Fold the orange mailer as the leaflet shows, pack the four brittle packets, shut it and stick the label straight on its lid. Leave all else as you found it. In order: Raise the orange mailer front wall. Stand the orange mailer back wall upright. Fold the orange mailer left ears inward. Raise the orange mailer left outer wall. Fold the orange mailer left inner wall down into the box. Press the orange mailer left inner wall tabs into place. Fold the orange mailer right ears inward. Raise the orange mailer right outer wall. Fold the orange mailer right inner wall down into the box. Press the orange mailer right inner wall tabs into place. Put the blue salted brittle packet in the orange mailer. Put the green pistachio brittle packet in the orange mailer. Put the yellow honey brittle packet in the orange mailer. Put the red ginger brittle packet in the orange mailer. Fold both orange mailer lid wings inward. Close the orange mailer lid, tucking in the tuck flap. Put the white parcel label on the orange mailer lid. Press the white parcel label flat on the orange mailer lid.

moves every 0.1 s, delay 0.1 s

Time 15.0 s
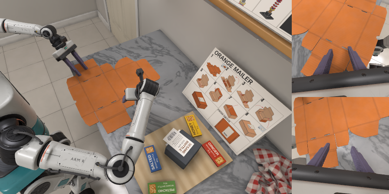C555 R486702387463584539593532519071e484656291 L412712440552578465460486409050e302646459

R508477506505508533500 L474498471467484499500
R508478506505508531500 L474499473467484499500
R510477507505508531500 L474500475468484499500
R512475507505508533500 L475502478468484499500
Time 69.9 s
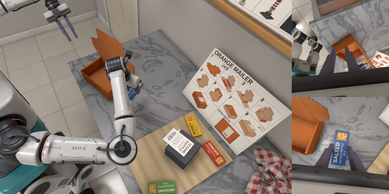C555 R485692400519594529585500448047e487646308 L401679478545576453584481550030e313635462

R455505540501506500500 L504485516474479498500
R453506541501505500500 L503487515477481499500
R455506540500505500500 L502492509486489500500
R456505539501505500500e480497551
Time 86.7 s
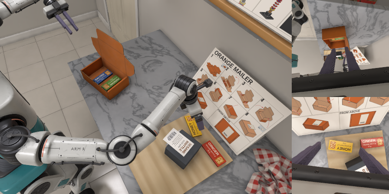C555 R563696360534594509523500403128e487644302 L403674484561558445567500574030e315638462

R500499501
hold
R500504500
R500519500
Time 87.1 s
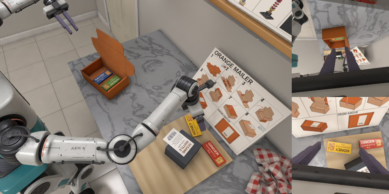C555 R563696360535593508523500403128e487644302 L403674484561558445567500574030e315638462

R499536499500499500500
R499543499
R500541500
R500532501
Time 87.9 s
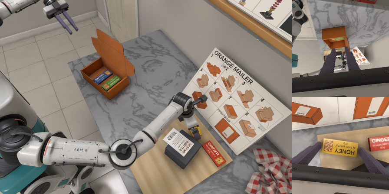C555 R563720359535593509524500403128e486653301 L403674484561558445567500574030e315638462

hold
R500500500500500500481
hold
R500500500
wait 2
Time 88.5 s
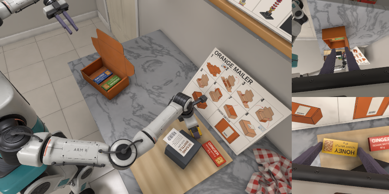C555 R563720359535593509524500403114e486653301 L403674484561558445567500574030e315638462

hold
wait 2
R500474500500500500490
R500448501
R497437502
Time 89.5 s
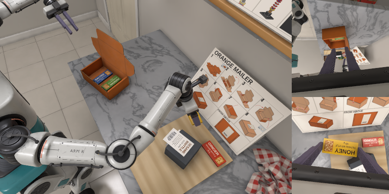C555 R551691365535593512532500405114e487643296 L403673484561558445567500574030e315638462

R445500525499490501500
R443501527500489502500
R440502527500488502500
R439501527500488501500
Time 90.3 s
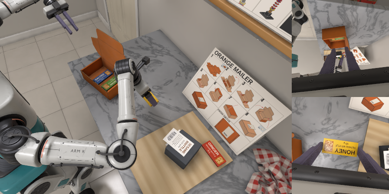C555 R499691388529593522561499421114e487646301 L403674484561558445567500574030e315638462

R448503531500493501500
R450505536500494501500e497502540
R449507539500495501500e494501545
R449507540501496500500
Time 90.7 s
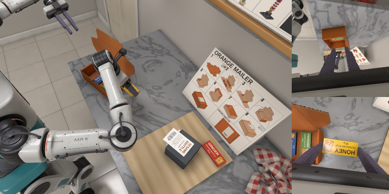C555 R477693403526594524568499427114e485647319 L403674484561558445567500574030e315638462

R449507540501497500500
R449507540500497501500
R449507540500496500500
R451506538501496500500
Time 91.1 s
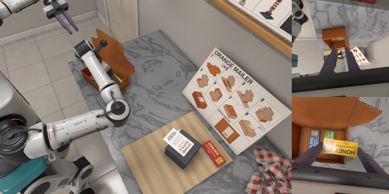C555 R454696421525594525572499430114e476648342 L403674484561558445567500574030e315638462

R457505533501497500500
R475503520
R492501507501499500500
hold
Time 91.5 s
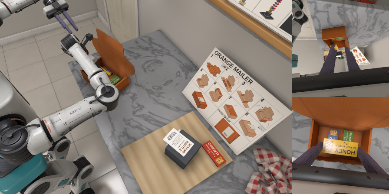C555 R442698430525593526574499432114e468648353 L402674484561558445567500574030e315638462

hold
hold
hold
R503517502
R504534504
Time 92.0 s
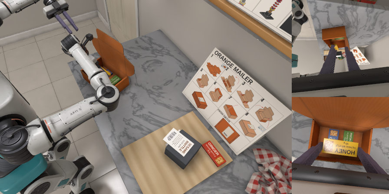C555 R442698430524593527574500433114e469650352 L403674484561558445567500574030e315638462

R504539503
R503534503
R503527502
R501519501
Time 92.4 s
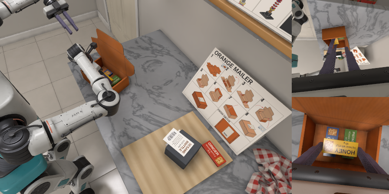C555 R444715432525593526574499433114e468657351 L403674484561558445567500574030e315638462

R500510500500499501500
R500503500
hold
hold
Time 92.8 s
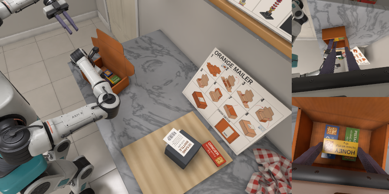C555 R444718432524594526574500433114e468658351 L403674484561558445567500574030e315638462

R500500500500500500514
R500500500500500500513
hold
hold
hold
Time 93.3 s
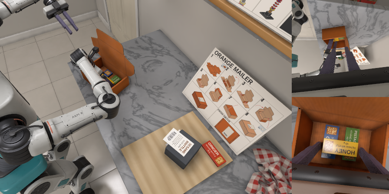C555 R444718432524594526574500433127e468658351 L403674484561558445567500574030e315638462

hold
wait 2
R498472498
R499447493
R513450481501501499500
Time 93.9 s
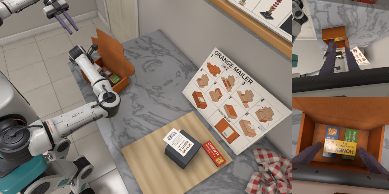C555 R444707431524593527574500433127e469653351 L403674484561558445567500574030e315638462

R529467468501503499500
R540481462500504499500
R543490460500503499500
R545494458501503498500
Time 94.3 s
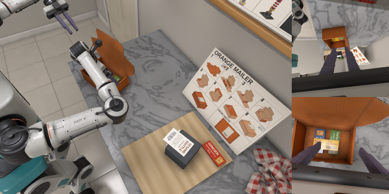C555 R457697418526593527572500430127e477649340 L403674484561558445567500574030e315638462

R547495456501504498500
R549494456500504498500
R549495457500504498500
R549497461500504499500
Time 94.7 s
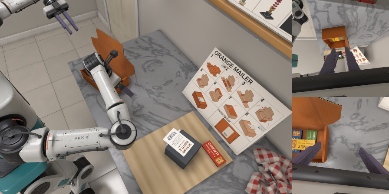C555 R480694396531591528568499426127e486648309 L403674484561558445567500574030e315638462

R549499464501504499500e500494452
R550499465501504498500e497494454
R552499464501503498500e494495456
R554500463501503498500e492495458
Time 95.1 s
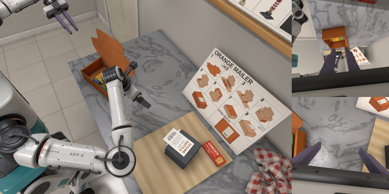C555 R503693381534590528564500423127e485646288 L402674484561558445567500574030e315638462

R555500462501504498500e491494464
R552499464501504498500
R549499466501504498500
R550499466501503498500
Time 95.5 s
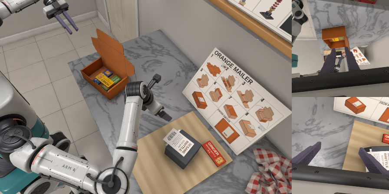C555 R523693366537589527560500420127e482644277 L403673484561558445567500574030e315638462

R553499464501503498500
R554499462501504498500
R554499463501504498500
R551499465501504498500
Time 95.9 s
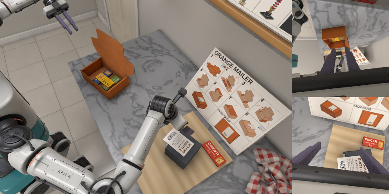C555 R550693348540587527555500417127e479643270 L403674484561558445567500574030e315638462

R549499466501504498500
R550499465501504497500
R552500465501503497500
R548506467501503498500
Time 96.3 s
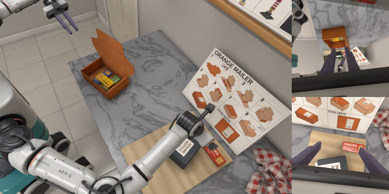C555 R572693333544586526551500414127e481644273 L403674484561558445567500574030e315638462

R540510473501503498500
R523507485
hold
hold
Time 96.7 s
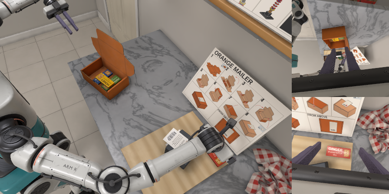C555 R583695325546585526549500413127e483645279 L403674484561558445567500574030e315638462

R500500501
hold
R500504500
R499519500
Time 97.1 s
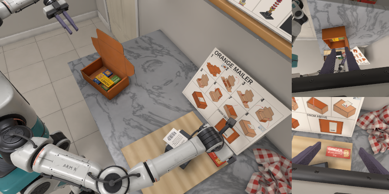C555 R583696325546585526549500413127e483645279 L403674484561558445567500574030e315638462

R499536499
R500543499e499509500
R500540500
R500531501 L500500500
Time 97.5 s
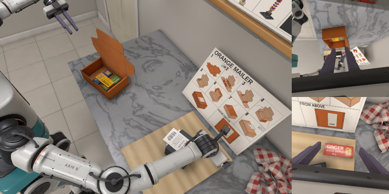C555 R583713325546585526549500413127e482649279 L403674484561558445567500574030e315638462

R499524501
R500513500
hold
hold
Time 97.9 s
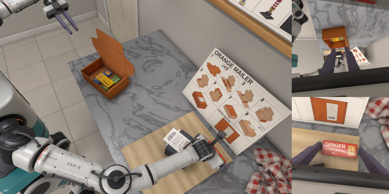C555 R583719325546585526549500413127e482652280 L403674484561558445567500574030e315638462

hold
R500500500500500500481
hold
hold
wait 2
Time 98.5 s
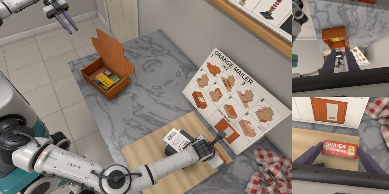C555 R583719325546585526549500413114e482652280 L403674484561558445567500574030e315638462

hold
R500500499500500500492
hold
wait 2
R501474501
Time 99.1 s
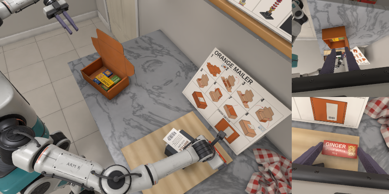C555 R583719325546585526549500413114e482652280 L403674484561558445567500574030e315638462

R501448502
R498437503
R493442508
R477462520500498500500
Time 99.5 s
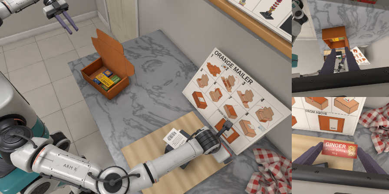C555 R582698326546585526549500413114e483646278 L403674484561558445567500574030e315638462

R458482533500496500500
R449495538500495500500
R447499540500495501500
R446502541500495502500
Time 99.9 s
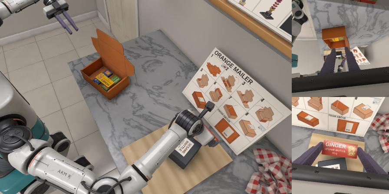C555 R561690342546584528554499416114e479643269 L403674484561558445567500574030e315638462

R446502541501495501500
R445502540501495501500
R445501540500495501500
R446501541500495501500e507500515
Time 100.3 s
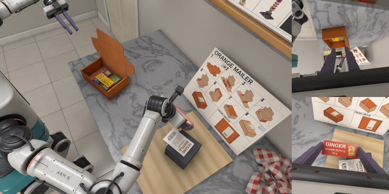C555 R538690359543584531560499420114e479643270 L403674484561558445567500574030e315638462

R447501541500495501500
R447500541500495501500
R446501540500495501500
R447501540501495501500
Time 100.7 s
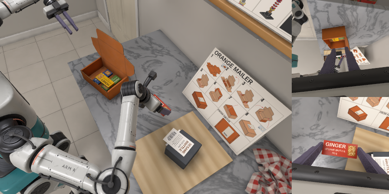C555 R514690377541585534565499424114e483645280 L403674484561558445567500574030e315638462

R447500540501495501500e509503537
R449501541500496500500
R451502543500496500500
R453505546
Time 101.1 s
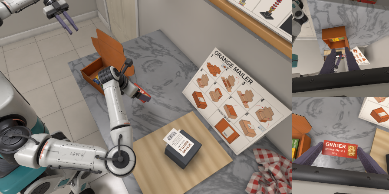C555 R492691395538585537570500428114e487647300 L403674484561558445567500574030e315638462

R456506548500497501500
R458506550500497500500
R458507550
R457507549501498500500
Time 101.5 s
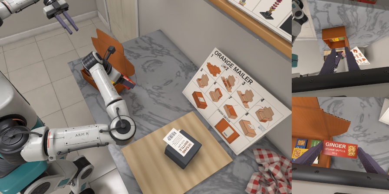C555 R472694417537585537572500430114e483650327 L403674484561558445567500574030e315638462

R457506549501497500500e477501553
R458506549501497500500e472498552
R461506546
R476504529501498500500
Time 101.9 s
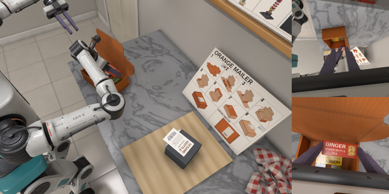C555 R454697438536585538574499432114e470650350 L403674484561558445567500574030e315638462

R492501510
hold
hold
hold
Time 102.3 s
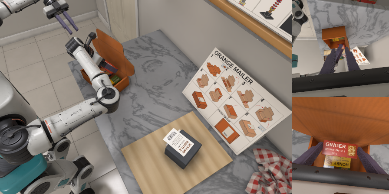C555 R452697441535585540575500433114e469650352 L403674484561558445567500574030e315638462

hold
R502517501
R503534503
R503539504
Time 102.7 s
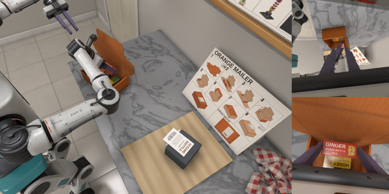C555 R453705441535585539574500433114e468654351 L403674484561558445567500574030e315638462

R502534503
R501527501
R501520500500501500500
R501510500
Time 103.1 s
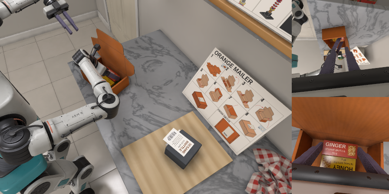C555 R453717442536585539574500433114e467660351 L403674484561558445567500574030e315638462

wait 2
R500500500
hold
R500500500500500500514
R500500500500500500513
hold
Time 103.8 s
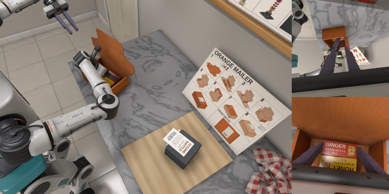C555 R453718442536585539574500433114e467660351 L403674484561558445567500574030e315638462

hold
hold
hold
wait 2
R498472498 L506497497499500498515
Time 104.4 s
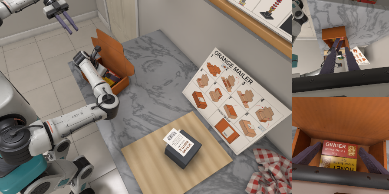C555 R453718442536585539574500433127e467660351 L403674484561558445567500574030e315638462

R499446494 L512493494497500497500
R509444481 L514492493497500497500
R522456468 L515492494497500497500
R531467461 L515492493497500496500
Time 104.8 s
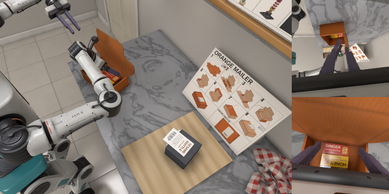C555 R457696434536585539574500433127e474650345 L408670481563552443567500574045e318639462

R534475459 L514492493497500496500
R536477457499498500500 L514492493496500497500
R536478456499494500500 L514492494496500497500
R528480466499484500500 L514493494497500497500
